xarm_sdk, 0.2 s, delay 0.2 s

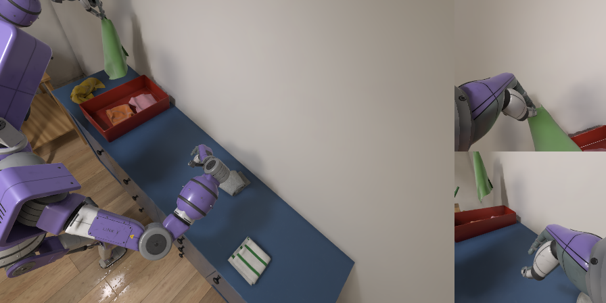R 528 -274 161, -24 45 -86, 83 56 6, 18, tips 15 23 124, 15 70 125, 6 43 74, -10 40 66. L 596 343 458, 40 -10 -91, -91 -8 -40, 0, tips 15 -38 125, 17 -49 125, 6 -45 62, -10 -43 56. Base. Camera 180 -614 1000, 49 26 -83, 67 -73 16
right.set_servo_cartesian([528.1, -273.9, 160.9, 175.7, -30.6, 126.1])
right.set_gripper_position(162)
right.move_thumb(14.9, 23.5, 124.4)
right.move_index(15.2, 70.1, 125.4)
right.move_middle(6.2, 43.3, 73.9)
right.move_ring(-10.0, 40.3, 65.9)
left.set_servo_cartesian([596.2, 342.6, 457.7, -156.5, -7.4, -87.9])
left.set_gripper_position(0)
left.move_thumb(15.2, -38.4, 124.8)
left.move_index(17.4, -49.3, 125.1)
left.move_middle(6.4, -44.8, 62.3)
left.move_ring(-10.3, -43.2, 55.7)
base.move(0.0, 0.0, 0.0)

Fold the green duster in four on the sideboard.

right.set_servo_cartesian([528.8, -265.8, 171.5, 175.7, -38.0, 121.4])
right.set_gripper_position(161)
right.move_thumb(14.9, 23.4, 124.7)
right.move_index(15.0, 70.2, 125.5)
right.move_middle(6.2, 43.4, 74.0)
right.move_ring(-10.0, 40.3, 65.2)
left.set_servo_cartesian([585.6, 287.2, 462.2, -159.1, -8.3, -89.4])
left.move_thumb(17.5, -63.2, 114.7)
left.move_index(21.3, -25.5, 113.0)
left.move_middle(6.4, -44.8, 62.2)
left.move_ring(-10.2, -43.0, 55.9)
base.move(0.2, 0.0, 0.0)
